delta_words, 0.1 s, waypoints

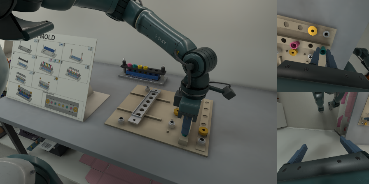R 61 -67 -116, 0 100 0, 8 0 100, 110. L 142 363 369, 0 100 0, -40 0 -91, 21. Base. Camera 425, 0 54 84, 100 0 0

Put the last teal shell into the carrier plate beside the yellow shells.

R right 0 L left 1 up 17 away 1 tipaway 0 close 5 B500500500
